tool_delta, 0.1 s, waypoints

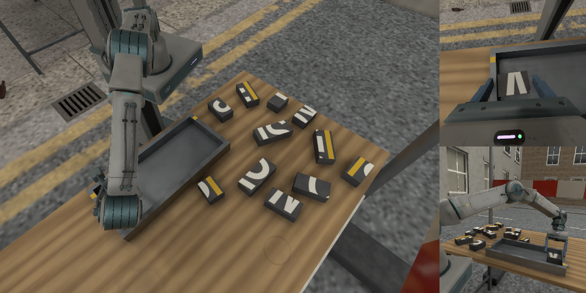R -309 634 254, -44 78 44, 70 0 71, 85. Base. Camera 698, -2 83 56, 100 2 0

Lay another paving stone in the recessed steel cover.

R506500492501500499500 B500500500
